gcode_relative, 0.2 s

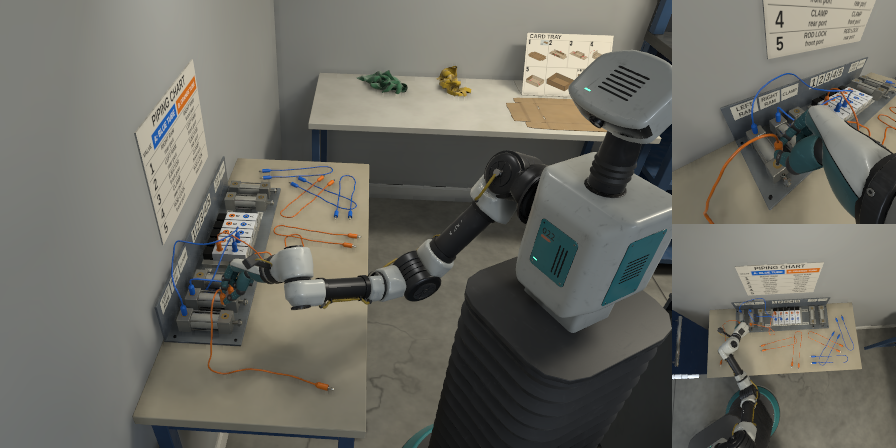R 602 -423 973, 60 -1 -80, 11 -99 10, 0, tips 15 36 124, 16 58 125, 6 45 63, -10 43 56, -22 42 50. Base. Camera 762 455 1864, -36 -70 -61, -90 45 2

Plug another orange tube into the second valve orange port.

G91 G1 X2.7 Y0.9 Z-11.9 A0.0 B0.0 C0.0 S0.4
